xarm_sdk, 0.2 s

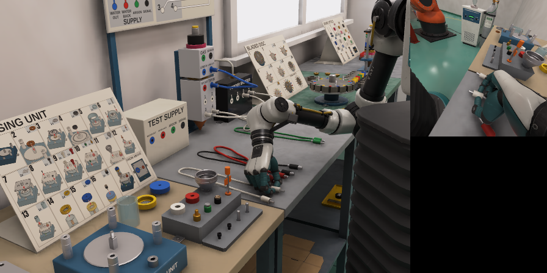R 347 -167 -3, -28 29 -91, 71 70 0, 2, tips 18 34 105, 19 58 107, 7 44 72, -10 40 63, -21 40 57. Base. Camera 731 824 548, -18 -92 -34, -98 21 -4
arm.set_servo_cartesian([347.5, -167.2, -3.0, 179.7, -24.0, 134.5])
arm.set_gripper_position(15)
arm.move_thumb(17.8, 34.3, 104.9)
arm.move_index(18.7, 58.1, 106.7)
arm.move_middle(6.5, 43.8, 71.6)
arm.move_ring(-9.8, 39.9, 63.4)
arm.move_little(-21.3, 39.6, 56.6)
base.move(0.0, 0.0, 0.0)

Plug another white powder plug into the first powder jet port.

arm.set_servo_cartesian([347.7, -168.1, -0.3, 179.7, -24.1, 134.5])
arm.set_gripper_position(0)
arm.move_thumb(20.8, 56.3, 91.9)
arm.move_index(23.6, 37.1, 92.7)
arm.move_middle(6.5, 43.8, 68.6)
arm.move_ring(-9.8, 39.9, 60.4)
arm.move_little(-20.3, 40.6, 54.6)
base.move(0.2, -0.1, 0.0)
